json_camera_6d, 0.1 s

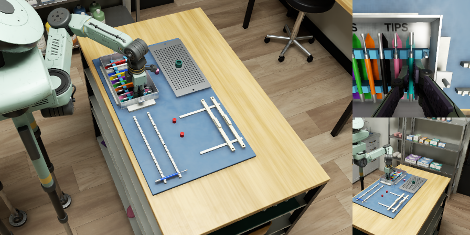R -164 -101 1643, -6 61 79, 41 74 -54, 7. Base. Camera 1289, 6 -61 -79
{"arm": {"position": [-0.164, -0.101, 1.643], "rotation": [0.912, -0.289, 0.293, 0.407, 0.740, -0.536], "gripper": 0.007}, "base": [0.000, 0.000, 0.000]}

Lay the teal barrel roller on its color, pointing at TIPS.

{"arm": {"position": [-0.164, -0.101, 1.643], "rotation": [0.911, -0.289, 0.293, 0.407, 0.740, -0.536], "gripper": 0.022}, "base": [0.000, 0.000, 0.000]}
